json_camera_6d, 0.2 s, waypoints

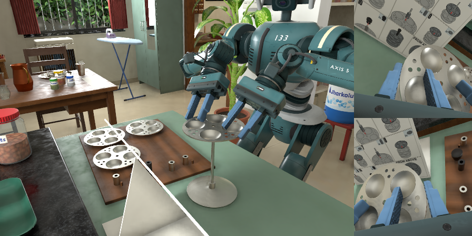R 49 -5 695, -37 88 -30, -65 -1 76, 37. L 135 25 613, -61 79 -7, -69 -49 54, 37. Base. Camera 1270, -3 -92 -38
{"right": {"position": [0.049, -0.005, 0.695], "rotation": [-0.667, -0.480, -0.570, -0.646, -0.010, 0.763], "gripper": 0.037}, "left": {"position": [0.135, 0.025, 0.613], "rotation": [-0.392, -0.379, -0.838, -0.686, -0.487, 0.541], "gripper": 0.037}, "base": [0.000, 0.000, 0.000]}

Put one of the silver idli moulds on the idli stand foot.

{"right": {"position": [0.055, 0.004, 0.696], "rotation": [-0.670, -0.479, -0.566, -0.649, 0.008, 0.761], "gripper": 0.035}, "left": {"position": [0.132, 0.033, 0.622], "rotation": [-0.397, -0.377, -0.837, -0.669, -0.505, 0.545], "gripper": 0.035}, "base": [-0.001, 0.000, 0.000]}
